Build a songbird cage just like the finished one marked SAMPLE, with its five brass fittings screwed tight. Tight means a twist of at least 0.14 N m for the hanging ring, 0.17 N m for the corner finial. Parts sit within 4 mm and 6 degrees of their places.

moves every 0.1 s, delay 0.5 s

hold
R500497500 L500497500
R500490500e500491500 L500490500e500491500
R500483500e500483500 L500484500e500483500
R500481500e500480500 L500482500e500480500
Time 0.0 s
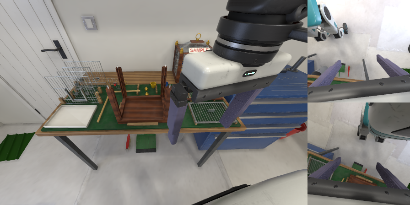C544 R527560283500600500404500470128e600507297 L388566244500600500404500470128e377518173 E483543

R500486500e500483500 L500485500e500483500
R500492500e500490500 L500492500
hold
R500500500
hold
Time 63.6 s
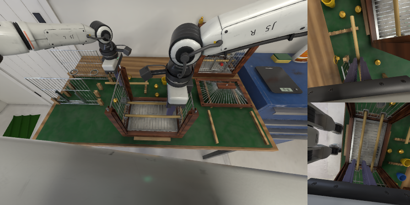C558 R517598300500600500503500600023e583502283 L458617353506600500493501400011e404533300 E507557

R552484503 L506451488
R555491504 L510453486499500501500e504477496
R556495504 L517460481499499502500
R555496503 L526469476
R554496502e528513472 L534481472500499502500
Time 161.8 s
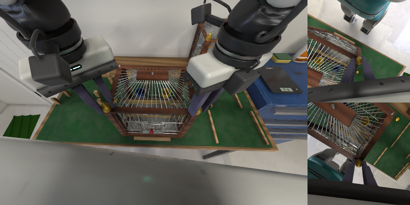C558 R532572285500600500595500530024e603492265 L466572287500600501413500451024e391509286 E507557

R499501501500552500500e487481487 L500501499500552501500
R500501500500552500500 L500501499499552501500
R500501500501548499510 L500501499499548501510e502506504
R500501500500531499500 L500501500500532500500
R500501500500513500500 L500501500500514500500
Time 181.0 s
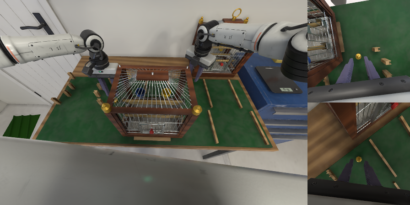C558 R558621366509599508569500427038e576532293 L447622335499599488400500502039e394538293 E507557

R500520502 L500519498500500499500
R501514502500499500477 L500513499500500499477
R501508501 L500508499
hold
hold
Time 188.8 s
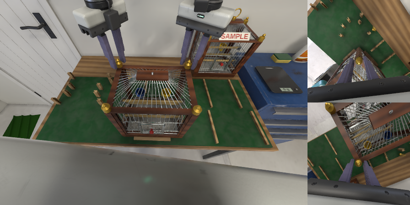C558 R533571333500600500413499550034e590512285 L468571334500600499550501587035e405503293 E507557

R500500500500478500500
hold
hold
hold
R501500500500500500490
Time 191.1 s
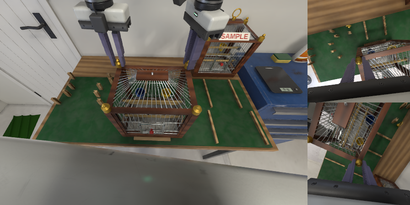C558 R533571332500600500483500598024e590510284 L468571334499600500598501479024e404508294 E507557

R499500502501552500500e498490497 L499500499499552500500e500504501
R499500502501552500500 L499500499499551500500
R500500502501552500500 L499500499499551500500
R500500502501552500500 L499500499499552500500
R500501502501552500500 L499500500499552500500
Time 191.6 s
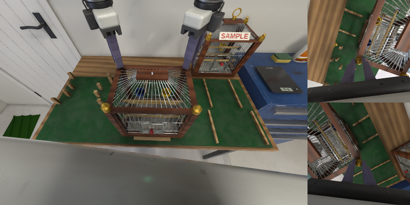C558 R533571332500600500571500570024e589506283 L468571334500600500537500407024e404512296 E507557

R500501502501552500500e496488495 L499500500499552500500e501503501
R501501502501552500500 L499500500499552500500
R501501502501552500500 L499500500500552501500
R501501502500552500500 L499500500500551501500
R501501501500552500500 L500501500500551500500
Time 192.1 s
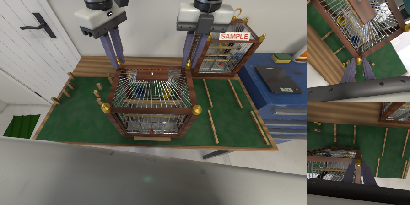C558 R533572332500600500598500480024e588502281 L468571334500600500444500417024e403515296 E507557

R501501501501552500500 L500501500499552500500e501502501
R501501501500548500511 L500501500500549500510
R501501501500531500500 L500501500500532500500
R501501501500514499500 L500500500500514500500
R501500500
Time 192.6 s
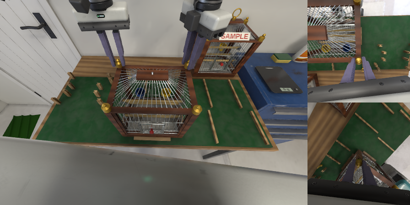C558 R532571332500600500538500407024e585496279 L468571334500600500400500500024e403518297 E507557

R500499500500497500500 L500500500500496500500
R500499499500477500500 L500500500500477500500
R500500500500457500500e505506502 L500500500500458500500
R500500500500449500500 L500500500500449501500
R500500500500448500500 L500500500500448500500
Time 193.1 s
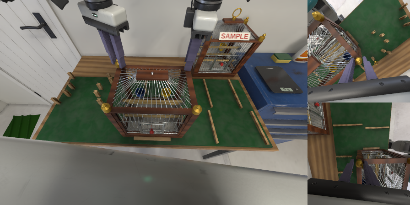C558 R533572333500600500480500402035e583493278 L468571334500600500417500556034e403519298 E507557

R500500500501447500500 L500500500500447500500e500493498
R500500500501447500500 L500500500500447500500
R500500500500447500500 L500499500500447500500
R500501500500447500500 L500500500500448500500
R500500500500447499500 L500500500500448500500
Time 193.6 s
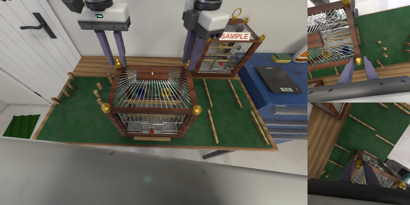C558 R533571333500600500541500409035e585495279 L468572334499600500400499497034e404518297 E507557

R500500500500447499500e502506503 L501500500500447500500e500493497
R500500500500447500500 L500500500500447500500
R500500500500447500500 L500500500500447500500
R500500500500447500500 L500500500500447500500
R500500500500447500500 L500500500500448500500e501492498
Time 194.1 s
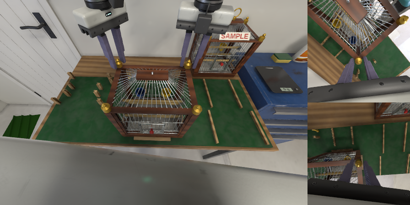C558 R533571333500600501599500485035e588501281 L467571334499600500448499415034e404515297 E507557

R500500500500447500500 L500499500500448500500
R500500500500447500500 L500499500500447501500
R500500500500447500500e501504501 L500500500500447501500
R500500500500447500500 L500500500501448500500
R500500500500448500500 L500500500501448500500
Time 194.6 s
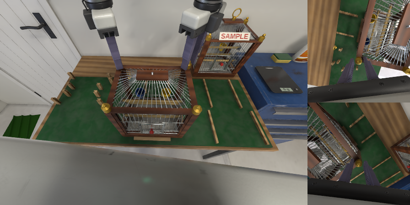C558 R533571333500600500566500575035e589506283 L468572334500600499543499410034e404513296 E507557

R500500500500448499500 L500500500500447500500e502491497
R500500500500447499500 L500500500500447500500
R500500500500447500500 L500500500500447500500
R500500500500447500500 L500500500500447500500
R500500500500447500500e500503501 L500499500500447501500
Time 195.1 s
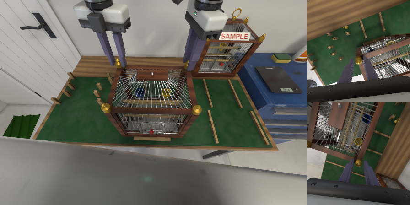C558 R533572333500600500472500596035e590509284 L467572334500600500599500487034e404509295 E507557

R500500500500447500500 L500499500500448500500
R500500500501450500481 L500500500500451500482e503490497
R500500500500467500500 L500500500500468500500
R500500500500486499500 L501500500500486500500
hold
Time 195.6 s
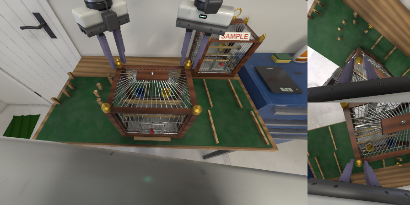C558 R533571333500600500404500529035e590513285 L467571334500600500565500576034e404505293 E507557

hold
hold
hold
R500500501500522500500 L500500500499522500500
R500500501500544500500 L500500500499543500500
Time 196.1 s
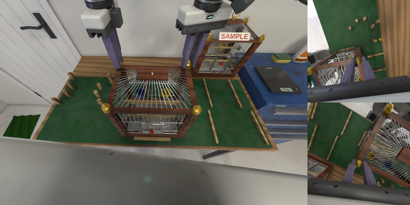C558 R533571332500600500405500469024e591515285 L468571334500600500510500599024e405501292 E507557

R500500501500551500500 L500500500500551500500
R500500500500552500500 L500500500500552500500
R500500500500552500500e500492497 L500500500500552500500e498506502
R500500500500552500500 L500500500500551500500
R500500500500552500500 L500500500499551500500
R500500501500552500500 L500500500499552500500
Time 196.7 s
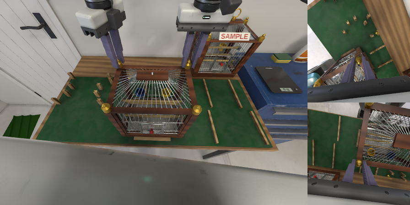C558 R533571333500600500401500510024e590514285 L468571334500600500549500587024e405503293 E507557

R500500501500552500500 L500500500500552499500
R500500501500552501500e499492497 L500500500500552499500e498504501
R500500500500551501500 L500501500500552500500
R500500500500551500500 L500501500500552500500
R500500501500552500500 L500501500499552500500
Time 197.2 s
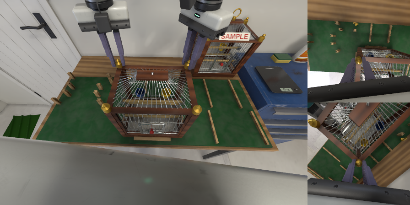C558 R533572332500600500453500588024e590511284 L468571334499600499600501508024e404507294 E507557

R500500501500552500500 L500501500499552500500
R500500501500552500500 L500501500499551500500e499505501
R500500501500552500500e498490496 L500501500499551499500
R500500501500552500500 L500501499499552499500
R500500501500552500500 L500501499499552500500
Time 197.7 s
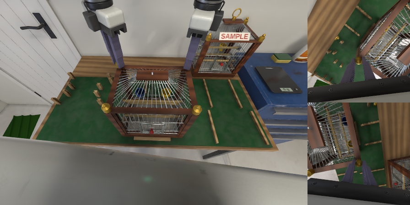C558 R533572332500600500546500589024e590507283 L468571334500600500562500422024e404511295 E507557

R500500501500552501500 L500501499499552500500
R500500501501552500500 L500501499499552500500
R500500501501551500500e496488495 L500501499499552500500e500503501
R500501501500551500500 L500501499499552500500
R500501501500552500500 L500501499499552500500
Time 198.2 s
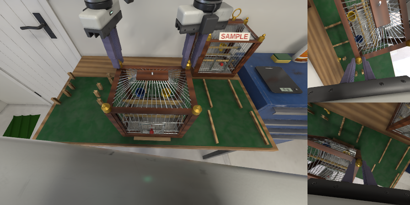C558 R533572332500600500599500511024e588503282 L468572334500600500470500405024e403514296 E507557

R500501501500552500500 L500501499499552500500
R500501501500552500500 L500501499500552500500
R500501501500552500500 L500501499500551500500e501502501
R500501501500552500500 L500501499499551500500
R500501501500548500510e492487494 L500501499499549500510
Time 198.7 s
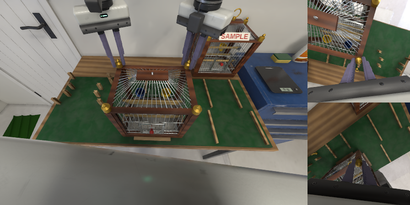C557 R533572333500600500565500424024e586498280 L468572334500600500404500472024e404517297 E507557

R500501501500531500500 L500501499499532500500
R500501501500514500500 L500501499499514500500
hold
R500500500500497500500 L500500500500497500500
R500500499500478500500 L500500500500478500500
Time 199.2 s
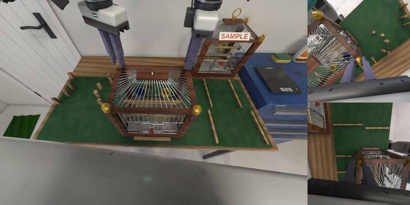C558 R533572333500600500474500404024e583493278 L468571334500600500422500563024e404519298 E507557

R500500499500458500500 L500499500500458500500
R500501500500449500500 L500500501500450501500
R500500501501448500500 L499500501500448501500e500493498
R501500500501449500500 L500500500500448500500
R500500499500449499500 L500499499500448500500
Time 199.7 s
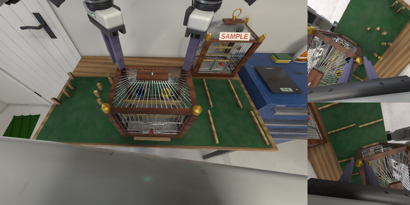C558 R533572333500600500460500409034e582491277 L468572334500600500433500574034e404520298 E507557

R500501500500448499500 L500500500500448500500
R500501501500448500500 L500500501500449500500e499494498
R500500500500448500500 L500500500500449500500
R500500499500448500500 L500500499500448500500
R500500500500449500500e503506502 L500500500500448500500
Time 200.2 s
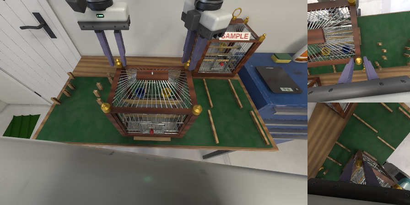C558 R533571333500600501550501414034e586496279 L468571334500600499401500489034e404517297 E507557

R500501500500449500500 L500500501500448500500
R500500500501448500500 L500500500500448500500
R500500500500448500500 L500500499500449501500e500492497
R500500500500448500500 L500500500500449501500
R500501500500448500500 L500500500500448500500
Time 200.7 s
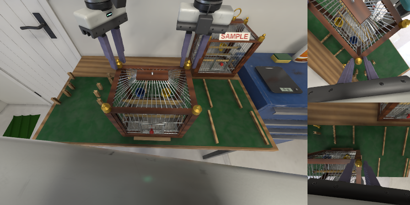C558 R533572332500600500600500494034e588502281 L468572334500600499454499411034e403515297 E507557

R500500500500449499500 L500500500501448500500
R499500500501449500500e500504502 L500500500501448500500
R500500500500448500500 L500500500500449500500
R501500500500448500500 L500500500500449500500e501491497
R500501500500448500500 L501500500500448500500
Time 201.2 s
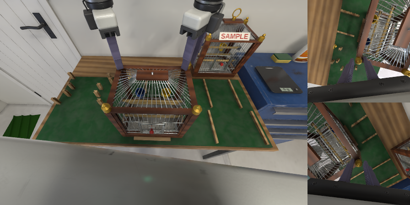C558 R533572333500600500561500579034e589507283 L468572334500600499547499412034e404512296 E507557

R500501500500448500500 L500500500500448500500
R500500500500449499500 L500500500500448500500
R500500500500449499500 L500500500500448500500
R500500500500448500500e500503501 L500500500500449501500e503490497
R500500500500448500500 L500500500500449501500
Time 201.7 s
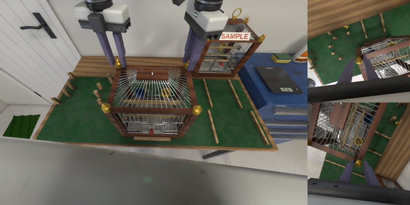C558 R533572333500600500469499595034e590510284 L467572334500600500599500490034e404509294 E507557

R500500500501448500500 L500499500500448500500
R499501500500452500482 L500500500500451500482
R500500500500469499500 L500500500500468500500
R500500500500486499500 L500500500500487500500
L500500500500497500500
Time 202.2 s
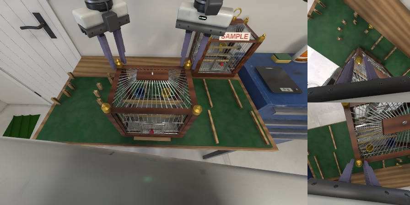C558 R533572333500600500404500527034e591514285 L468572334499600500564501577034e405505293 E507557

hold
hold
hold
hold
R500500500500522500500 L500500500500521500500
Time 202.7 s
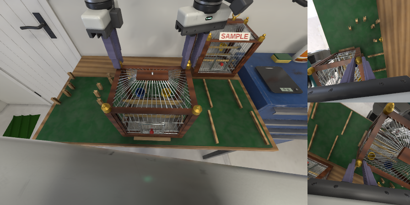C558 R533572333500600500405500469024e590516286 L468572334500600500511500599024e405502292 E507557

R500500500500543500500 L500500500500543500500e499504502
R500500500500551500500 L500500500500551500500
R500500500500552500500e500492497 L500500500500552500500
R500500500500552501500 L500500500499552500500
R500500500500551501500 L500500500499552500500
R500500500500551500500 L500500500500552500500
R500500500500552500500 L500500500500551499500e498505501
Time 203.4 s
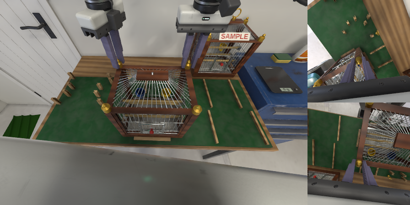C558 R533572333500600500400500510024e590515285 L468572334500600500549500587024e405503293 E507557

R500500500500552500500 L500500500500551499500
R500500500500552500500 L500500499500552500500
R500500500500552500500e499491497 L500500499500552500500
R500500501500552501500 L500500500499552500500
R500500501500552501500 L500500500499552500500
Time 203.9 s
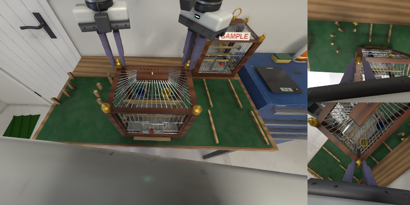C558 R533572333500600500452500588024e590512284 L468572334499600500600501507024e404508294 E507557

R500500501500552500500 L500500500499552500500e499504501
R500500501500552500500 L500500499499552499500
R500500501500552500500 L500500499499552499500
R500500501500551500500 L500500499499552500500
R500500501501551500500e497489496 L500500500499551500500
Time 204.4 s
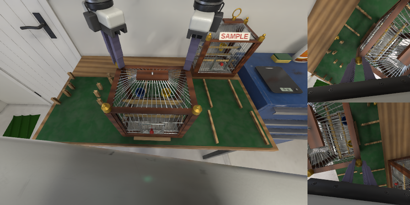C558 R533572332500600500546500589024e590508283 L468572334499600500562500422024e404511296 E507557

R500500501501552500500 L500500500499551500500
R500500501500552500500 L500500500499552500500e500504501
R500500501500552500500 L500500500500552500500
R500500501500552500500 L500500500500552500500
R501500501500552500500 L500501500499552500500e500504501
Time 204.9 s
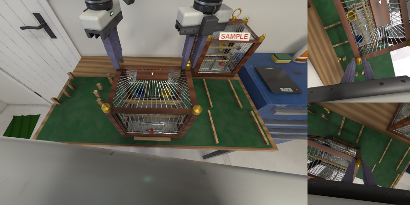C558 R533572332500600500599500512024e589504282 L468572334500600500470500405024e403515296 E507557

R501500501500552500500 L500501500499552500500
R501500501500552500500e494487495 L500501500500552500500
R501500501500552500500 L500501500500551500500
R501500501500551500500 L500501500500551500500
R501500501500548500510 L500501500500549500510
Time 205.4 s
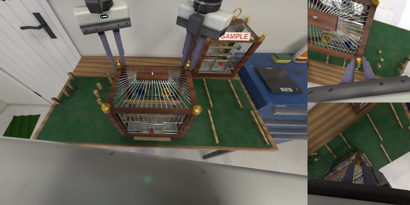C558 R533572332500600500565500424024e587499280 L468572334500600500404500472024e404517297 E507557

R501500500500532500500 L500501500500532500500
R501500500500514499500 L500501500499514500500
hold
R500500500500497500500 L500500500500497500500
R500500500500478500500 L500500500501478500500e499494498
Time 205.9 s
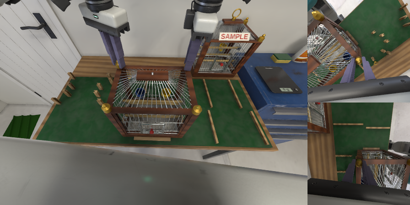C558 R533573333499600500474500403024e584494278 L468572334500600500422500563024e404520298 E507557

R500501500500459500500 L500500500500458500500
R500500500500450500500 L500499500500450500500
R500500500500448500500 L500499500500449500500
R500500500500448500500 L500500500500448500500
R500500500500448499500 L500500500500448500500e499494498
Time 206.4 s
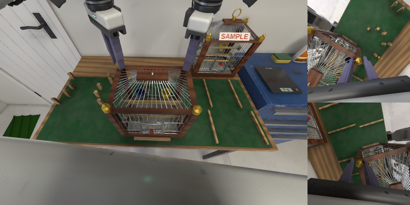C558 R533572333500600501460501408034e583492277 L468572334499600500433500574034e404521298 E507557

R500500500501448500500 L500500500500448500500
R500500500500448500500e504507502 L500500500500448500500
R500500500500449500500 L500500500500448500500
R499500500500449500500 L500500500500449500500
R500500500500448500500 L500500500500449500500
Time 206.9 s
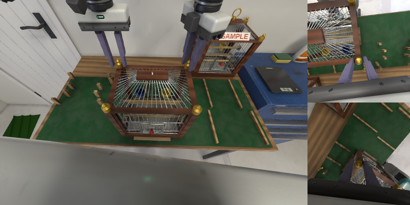C558 R533572333500600500551500414034e586498280 L467572334500600499401500489034e404518298 E507557

R500500500500448499500 L500500500500448500500e501492498
R500500500501448500500 L500500500500448500500
R500500500500448500500 L500500500500448500500
R500500500500449500500e501505502 L500500500500448500500
R500500500500449500500 L500500500500449501500
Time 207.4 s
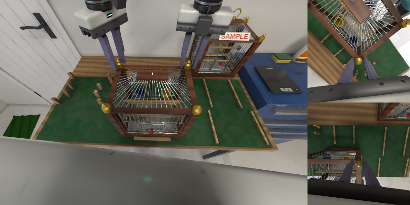C558 R533572332500600500600500494034e588502281 L468572334500600499453499412034e403516297 E507557

R500499500500448500500 L500500500500449501500
R500500500500448500500 L500500500500448500500e500492497
R500501500500448500500 L500500500501448500500
R500500500500448500500 L500500500500449500500
R500500500500448499500 L501500500500449500500
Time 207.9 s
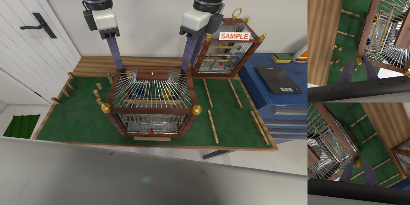C558 R533572333500600500561500579034e589507283 L467572334500600499548499412034e403513296 E507557

R500500500501449499500e500503501 L500500500500448501500
R499500500500449500500 L500499499500448501500
R500500500500448500500 L500499500500448500500e502490497
R500500500500448500500 L500500501500448500500
R500500500500448500500 L500500500500448500500
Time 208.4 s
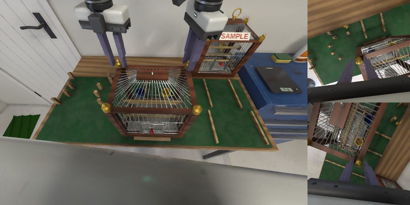C558 R533572333500600500468500595034e590511284 L467572334500600499599500489034e404509295 E507557

R500500500500448499500 L500500500500449500500
R500500500500452499482 L500500500500452500482
R500500500500469500500 L500500500500468501500
R500500500500486500500 L500500500500487501500
L500500500500497500500
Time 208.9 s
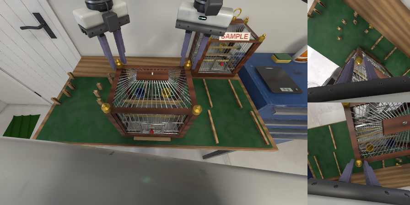C558 R533572333500600500404499527034e591514285 L468572334500600499564501577034e405505293 E507557

hold
hold
hold
hold
R501500500500522500500e501494498 L500500500500521500500
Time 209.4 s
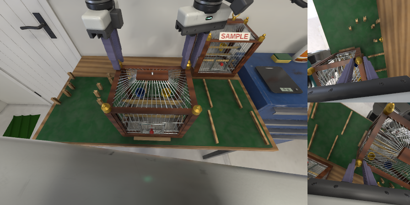C558 R533572333500600500405500468024e590516286 L468572334499600500511501599025e405503293 E507557

R500500500500544500500 L500500500500543500500
R500500500500551500500 L500500500500551500500
R500500500500551500500 L500500500500552500500e498506501
R500500500500552500500 L500500500500552499500
R500500500500552500500 L500500500500552499500
R500500500500552500500e500491497 L500500500500552500500
R500500500500552500500 L500500500500551500500
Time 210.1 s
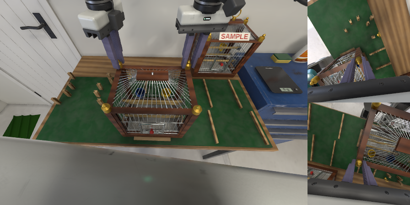C558 R533572333500600500400500500024e591515285 L468572334499600500541501591024e405504293 E507557

R500500500500552501500 L500500500500551500500
R500500500500551501500 L500500500500552500500e499505501
R500500500500551500500 L500500500499552500500
R500500501500552500500 L500500500499552500500
R500500501500552500500 L500500500500552499500
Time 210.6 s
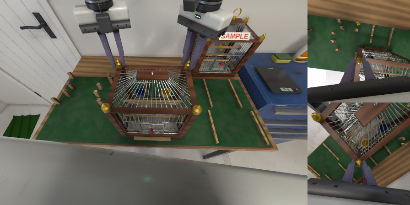C558 R533572333500600500444500583024e590512284 L468572334499600500599501517024e404508294 E507557

R500500501500552500500e498490497 L500501500500552499500e498504501
R500500501500552500500 L500501500499552500500
R500500501500552500500 L500501499499552500500
R500500501500552500500 L500501499499551500500
R500500501501552500500 L500501500499551500500
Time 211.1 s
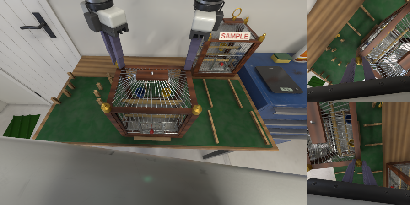C558 R533572332500600500537500593024e590508283 L468572334499600500569500428024e404511296 E507557

R500500501501552500500 L500501500499552500500e500504501
R500500501500552501500 L500501500499552500500
R500500501500552501500e496489496 L500501499499552500500
R500500501500551500500 L500501499499552500500
R501501501500551500500 L500501500499552500500
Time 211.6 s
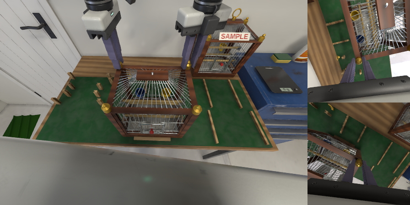C558 R533572332500600500598500521024e589504282 L468572334500600500479500402024e403515296 E507557

R501501501500552500500 L500501500499552500500
R501501501500552500500 L500501500500552500500e499502500
R501501501500552500500 L500501500500551500500
R501501501500552499500 L500501499500551500500
R501501501500548499510 L500501499500549500510
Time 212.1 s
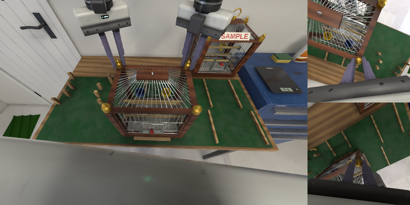C558 R533572332500600500573500431024e587499280 L468572334500600500407500463024e403517297 E507557

R501501500500532500500 L500501500499532500500
R501501500500514500500 L500501500499514500500
hold
R501500500500497500500 L500500500500497500500
R500500500500478500500 L500499500500478500500
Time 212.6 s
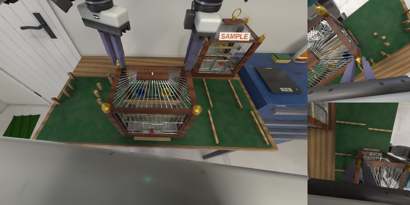C557 R533572333500600500483500401024e584494279 L468572334500600500417500555024e404520298 E507557

R500500500500459499500e503506503 L500499500500458500500e499494498
R500500500500450499500 L500500500500450500500
R500500500500448500500 L500500500500449501500
R500500500500448500500 L500500500500448501500
R500500500500448500500 L500500500500448500500
